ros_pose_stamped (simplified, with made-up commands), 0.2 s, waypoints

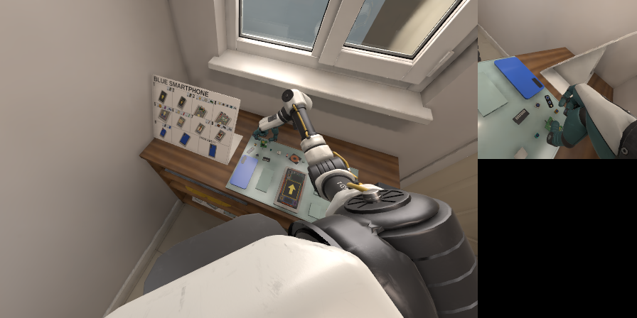R 476 -340 71, -10 11 -99, 45 89 5, 19, tips 16 23 106, 17 70 107, 6 43 73, -10 40 65, -21 39 59. Base. Camera 65 -33 708, 49 -21 -85, -39 -92 0
pose: {position: {x: 0.4755, y: -0.3396, z: 0.0711}, orientation: {x: -0.231, y: -0.970, z: -0.041, w: 0.064}}
gripper: {position: 0.0189}
thumb: {thumb_x: 0.0164, thumb_y: 0.0227, thumb_z: 0.1057}
index: {index_x: 0.0170, index_y: 0.0701, index_z: 0.1066}
middle: {middle_x: 0.0064, middle_y: 0.0431, middle_z: 0.0728}
ring: {ring_x: -0.0099, ring_y: 0.0400, ring_z: 0.0650}
little: {little_x: -0.0214, little_y: 0.0391, little_z: 0.0588}
base: {forward: 0.0000, left: 0.0000, turn_left: 0.000}

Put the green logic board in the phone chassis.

pose: {position: {x: 0.4878, y: -0.3442, z: 0.0592}, orientation: {x: -0.256, y: -0.963, z: -0.045, w: 0.072}}
gripper: {position: 0.0214}
thumb: {thumb_x: 0.0167, thumb_y: 0.0210, thumb_z: 0.1063}
index: {index_x: 0.0162, index_y: 0.0720, index_z: 0.1079}
middle: {middle_x: 0.0064, middle_y: 0.0431, middle_z: 0.0747}
ring: {ring_x: -0.0099, ring_y: 0.0400, ring_z: 0.0658}
little: {little_x: -0.0214, little_y: 0.0391, little_z: 0.0599}
base: {forward: 0.0000, left: 0.0000, turn_left: 0.001}
